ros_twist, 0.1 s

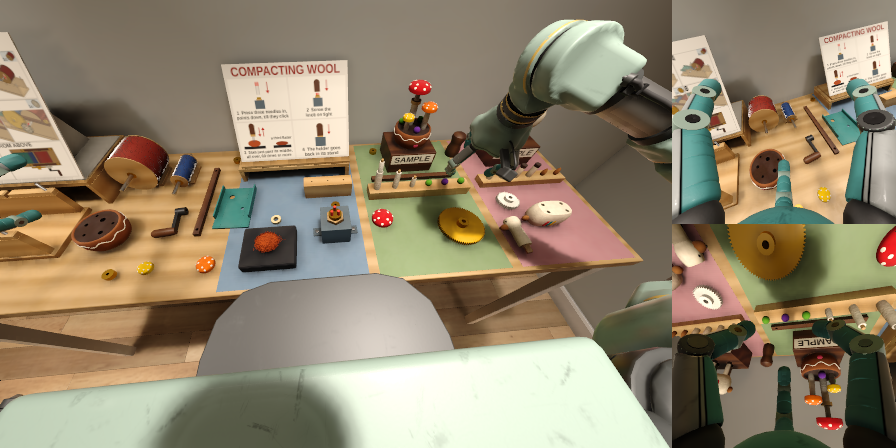R 472 -345 165, 34 -13 -93, 64 76 13, 73, tips 0 -45 146, 38 22 147, -38 22 146. L 384 479 272, 95 -24 -20, -16 -92 35, 142, tips 0 82 147, 71 -41 147, -71 -41 147. Base. Head -5 55. Camera 95 -6 498, 57 -5 -82, -9 -100 0

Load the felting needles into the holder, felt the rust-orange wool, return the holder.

right_twist: {linear: {x: 0.221, y: -0.104, z: -0.003}, angular: {x: -0.34, y: -0.08, z: 0.73}}
right_gripper: {position: 0.073}
right_thumb: {thumb_x: 0.000, thumb_y: 0.000, thumb_z: 0.000}
right_index: {index_x: 0.000, index_y: 0.000, index_z: 0.000}
right_middle: {middle_x: 0.000, middle_y: 0.000, middle_z: 0.000}
left_twist: {linear: {x: 0.000, y: 0.000, z: 0.000}, angular: {x: 0.00, y: 0.00, z: 0.00}}
left_gripper: {position: 0.142}
left_thumb: {thumb_x: 0.000, thumb_y: 0.000, thumb_z: 0.000}
left_index: {index_x: 0.000, index_y: 0.000, index_z: 0.000}
left_middle: {middle_x: 0.000, middle_y: 0.000, middle_z: 0.000}
cmd_vel: {linear: {x: 0.000, y: 0.000}, angular: {z: 0.00}}
head: {pan: 0.00, tilt: 0.00}
